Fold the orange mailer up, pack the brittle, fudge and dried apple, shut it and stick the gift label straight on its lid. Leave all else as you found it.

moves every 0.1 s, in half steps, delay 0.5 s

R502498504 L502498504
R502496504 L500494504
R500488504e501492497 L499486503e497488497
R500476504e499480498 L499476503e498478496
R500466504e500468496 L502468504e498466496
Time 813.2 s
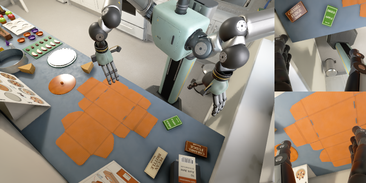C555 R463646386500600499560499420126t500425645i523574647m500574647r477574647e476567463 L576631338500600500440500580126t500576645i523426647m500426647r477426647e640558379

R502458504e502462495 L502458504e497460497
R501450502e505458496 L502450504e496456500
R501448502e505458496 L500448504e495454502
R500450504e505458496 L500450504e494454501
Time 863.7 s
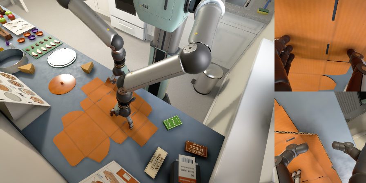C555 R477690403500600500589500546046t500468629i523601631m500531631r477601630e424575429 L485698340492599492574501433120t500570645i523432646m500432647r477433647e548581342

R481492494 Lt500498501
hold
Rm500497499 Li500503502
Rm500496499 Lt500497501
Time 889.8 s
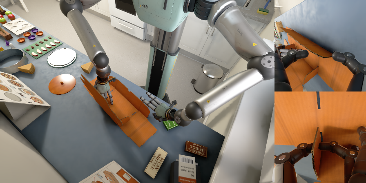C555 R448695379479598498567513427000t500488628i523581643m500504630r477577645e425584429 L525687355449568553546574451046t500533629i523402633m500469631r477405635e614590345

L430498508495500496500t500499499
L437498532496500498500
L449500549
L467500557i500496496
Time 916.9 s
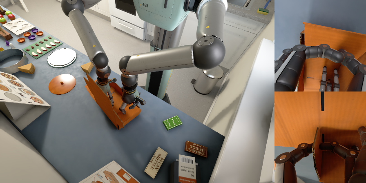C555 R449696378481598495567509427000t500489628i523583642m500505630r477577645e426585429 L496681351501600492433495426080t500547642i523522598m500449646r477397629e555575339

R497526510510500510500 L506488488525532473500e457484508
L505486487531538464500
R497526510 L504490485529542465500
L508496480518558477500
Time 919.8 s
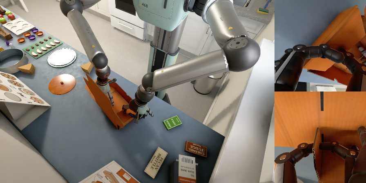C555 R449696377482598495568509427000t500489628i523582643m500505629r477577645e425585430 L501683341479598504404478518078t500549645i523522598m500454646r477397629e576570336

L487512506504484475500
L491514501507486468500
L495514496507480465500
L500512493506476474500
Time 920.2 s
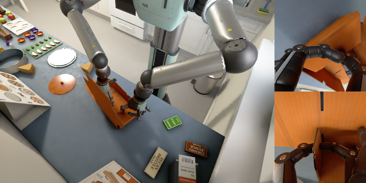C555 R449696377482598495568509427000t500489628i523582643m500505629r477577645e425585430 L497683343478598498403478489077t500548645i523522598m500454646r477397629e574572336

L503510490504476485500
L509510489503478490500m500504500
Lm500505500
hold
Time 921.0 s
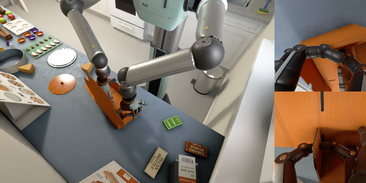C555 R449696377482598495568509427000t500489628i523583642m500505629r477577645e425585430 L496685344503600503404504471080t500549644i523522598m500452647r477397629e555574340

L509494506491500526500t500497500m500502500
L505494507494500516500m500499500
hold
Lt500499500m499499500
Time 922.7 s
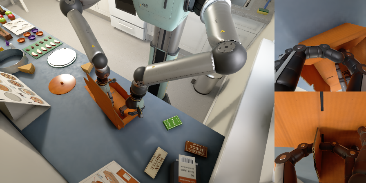C555 R449696377482598495568509427000t500489628i523582642m500505629r477577645e425585430 L497684344484599495405484472078t500549644i523522598m500453647r477418643e570574336

hold
hold
L497500502
hold
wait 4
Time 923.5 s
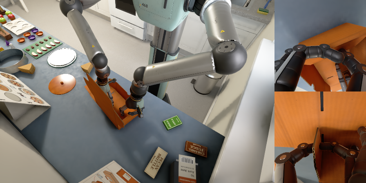C555 R449696377482598495568509427000t500489628i523582642m500505629r477577645e425585430 L497684344484599495405484472078t500549644i523522598m500453647r477425645e570574336

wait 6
L493500497500498503500
L489500495e491498501
L487500492
L486500490500498500500
L489506495502500489500
L490512500507504478500
L492516499507498475500
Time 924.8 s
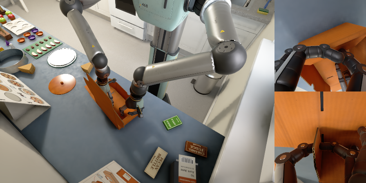C555 R449696377482598495568509427000t500489628i523582642m500505629r477577645e425585430 L497684344484599495406483472079t500549644i523522598m500452647r477425645e569574337

L495516496507488478500
L500512493506480484500
L501510492504478488500
L501506494501486494500m500501500r500503501
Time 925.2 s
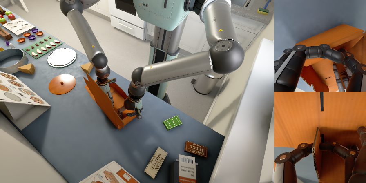C555 R449696377482598495568509427000t500489628i523582642m500505629r477577645e425584430 L495685343489599497405488472080t500549644i523522598m500451647r477425645e562574338

L499504498
hold
hold
L498502497500496500500
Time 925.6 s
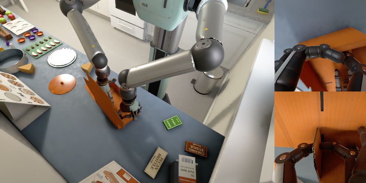C555 R449696377482598495568509427000t500489628i523582642m500505629r477577645e425584430 L495687342503600501407503464080t500548644i523522598m500451646r477424645e553576340

L497502495
L497502495
L495502493
L498502494500496500500
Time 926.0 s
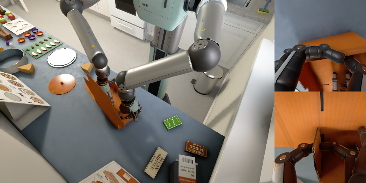C555 R449696377482598495568509427000t500489628i523582642m500505629r477577645e425584430 L495688341504600502408505461080t500548644i523522598m500451646r477424645e553576340

hold
Lr500505502
L497500495
L498500497
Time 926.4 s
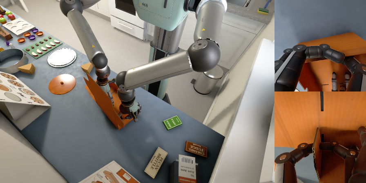C555 R449696377482598495568509427000t500489628i523582642m500505629r477577645e425584430 L495688341504600502409505460080t500548644i523522598m500451646r477423644e553576340

L502500499499494498500
L504500499499488498500
L506500498500486500500
L506500498500486500500
L505500497498484501500r500503501
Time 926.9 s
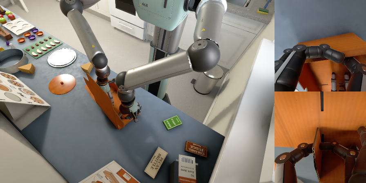C555 R449696377482598495568509427000t500489628i523582642m500505629r477577645e425584430 L495688341504600503409505459080t500548644i523522598m500451646r477423644e553576340

L505500497498482501500t500498500m500499500r500502501
L504500495
hold
Lm500501500r500503501
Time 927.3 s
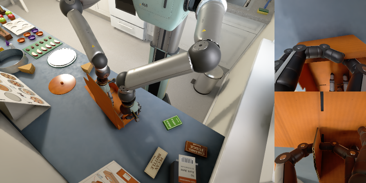C555 R449696377482598495568509427000t500489628i523582642m500505629r477577645e425584430 L496688341505600503412505453080t500550644i523522598m500452646r477424645e554577340

hold
Lm500490500r500502502
Lm500492501r500507505
Lm500485499
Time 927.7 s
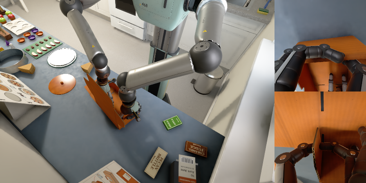C555 R449696377482598495569509428000t500489628i523583642m500505629r477577645e425584429 L496688341504600503413505451081t500549644i523522598m500452646r477424644e554577340

Lm500480496r500507505
Lm500480495r500511505
L503500493497488500500m500480494r500515506
Lm500486495r500511504
Lm500494499r500507503
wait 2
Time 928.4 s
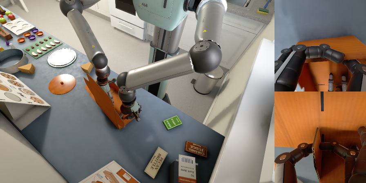C555 R449696377482598495569509428000t500489628i523583642m500505629r477577645e425584429 L496688341504600504413506450096t500550644i523522598m500436645r477419645e554577340

hold
L501500492496486501500
L499500496494480499500
L499500496493480497500
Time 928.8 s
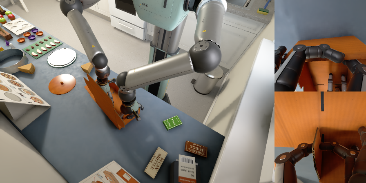C555 R449696377482598495568509428000t500489628i523583642m500505629r477577645e425584429 L496688342505600504414506449112t500551644i523522598m500421641r477421645e554577340

L499500496493480497500
L498498497493478497500
L498498497493478497500
L498498497493478497500
L498498497492480499500
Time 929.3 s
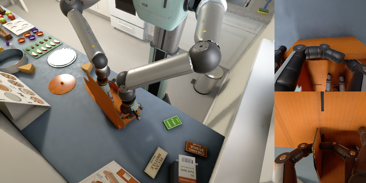C555 R449696377482598495568509428000t500489628i523583642m500505629r477577645e426584429 L496688342505600502418506443112t500551644i523522598m500421642r477421645e553578340

L499500496494484499500
Lm500501502
L501500492496492501500
Lm500499501
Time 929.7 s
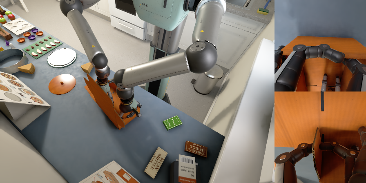C555 R449696377482598495568509428000t500489628i523583642m500505629r477577645e425584429 L495688343507600500424506435112t500551644i523522598m500421642r477419644e551578341

Lm500497500
Lm500496499
L503502493m500497499
L505504497
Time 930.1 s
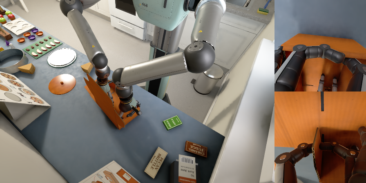C555 R449696377482598495568509428000t500489628i523583642m500505629r477577645e425584429 L494687344508600499428505431112t500551644i523522597m500421643r477419644e551579341

L506504498
L507506500
hold
Lm500499500
Li500498503
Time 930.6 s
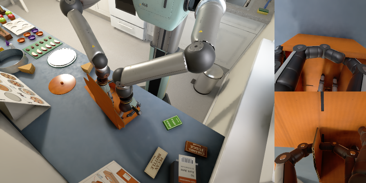C555 R449696377482598495568509428000t500489628i523583642m500505629r477577645e425584429 L494687344508600499428505431116t500551644i523522597m500417642r477419644e551579341

hold
Li500497505
L506510498
L506512498i500497506
L506516498
L507520500
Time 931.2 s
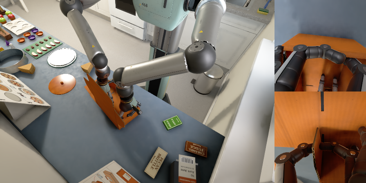C555 R449696377482598495569509428000t500489628i523583642m500505629r477577645e425584429 L495687344507600498428504431118t500552644i523522596m500416642r477420644e551579341

L507522500
L507526500i500500502
L507528500i500499504
L506530498i500499508
Li500497510
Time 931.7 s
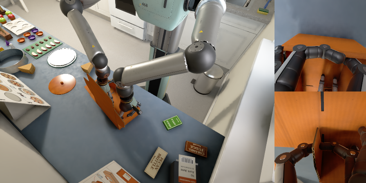C555 R449696377482598495568509428000t500489628i523583642m500505629r477577645e426584429 L495688344507600498428504430118t500552644i523522596m500416642r477419644e551579341

Ri500496502 Li500495512
Li500493514
hold
L506526498
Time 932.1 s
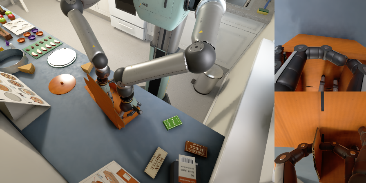C555 R449696377482598495568509428000t500489628i523583642m500505629r477577645e426585429 L495688345507600497429503430118t500552644i523523592m500416642r477420645e551580341

L506518498
L508510497
L507504495
L508498497
L506496501498488497500i500499504
L504496502495482493500i500500503e477496506
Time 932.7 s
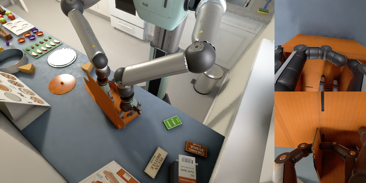C555 R449696377481598495568509428000t500489628i523583642m500505629r477577645e426585429 L495688345507600497429503430117t500551644i523523592m500416642r477419644e551580341

L502498503493480493500i500501502
L503498505491478494500r500508503
L506504501
L508512497498490497500
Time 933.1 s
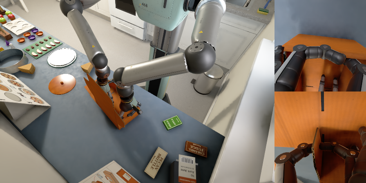C555 R449696377482598495568509428000t500489628i523583642m500505629r477577645e425584429 L495687345508600498429504430117t500550644i523521598m500416642r477421645e551579341

L507518495
L507522495i500498500r500507503
L507526495r500508503
L505530494i500497503
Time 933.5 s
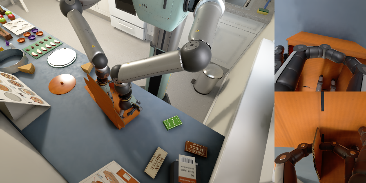C555 R449696377482598495568509428000t500489628i523583642m500505629r477577645e425585429 L495687346512599495436504423118t500551644i523523598m500416642r477423646e547578342

L505532494i500496508
L504534492i500496511
L504532492i500495512
hold
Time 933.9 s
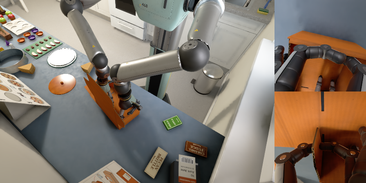C555 R449696377481598495568509428000t500489628i523583642m500505629r477577645e426585429 L495687346513599495437504422117t500550644i523523594m500416642r477423646e547579343

hold
L505524494
L507516495
L507510495
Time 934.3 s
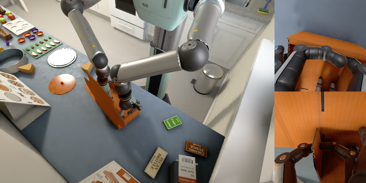C555 R449696377481598495568509427000t500489628i523584642m500505630r477577645e426585429 L495688346513599494438503422116t500549644i523522591m500416642r477423645e546580343

L507504495
L508496497
L508492497i500501506
L507494495i500502505r500507503
Li500503503r500504502
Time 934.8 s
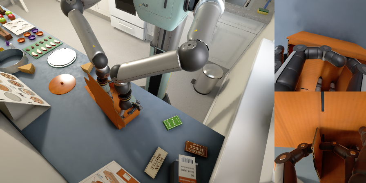C555 R449696377482598495568509427000t500489628i523584642m500505629r477577645e425585429 L495688346513599494438504422115t500549644i523521592m500416642r477422645e546580343

Li500503501r499503501
Lt500501500i500502499r499502501
Li500500496r499502501
L504500495498500501500i500497497
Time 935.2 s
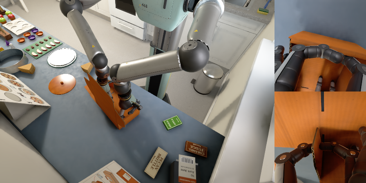C555 R449696377482598495568509427000t500489628i523584642m500505629r477577645e425585429 L495687347513599495438504422115t500548644i523521598m500416642r477426647e547579343

L500500497500502503500i500498499
L499500498502504503500
L497500500503506505500
L497500502502506503500
L495500503502506503500
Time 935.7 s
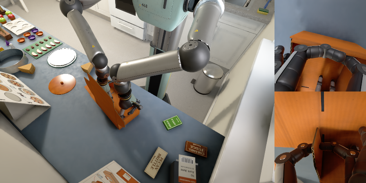C555 R449696377482598495568509427000t500489628i523584642m500505629r477577645e425585429 L495687347513599495438504422115t500549644i523524598m500416642r477426647e547579342

hold
hold
hold
hold
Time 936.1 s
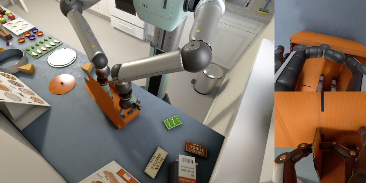C555 R449696377482598495568509427000t500489628i523583642m500505629r477577645e425585429 L495687347510599496434504425115t500549644i523522597m500416642r477427648e549578342

Lt500501500r500495498
Lt500499500r500492496
Lt500501500r500491496
Lt500501500r500497499
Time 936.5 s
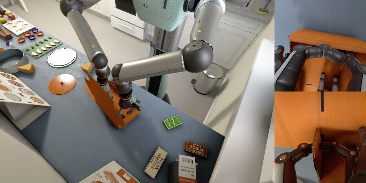C555 R449696377482598495568509427000t500489628i523583642m500505629r477577645e425585430 L494686347509600497432504426115t500549644i523522597m500416642r477427648e549578342

Lt500501500r500503502
Lr500510504
Lr500514505
Lr500511504
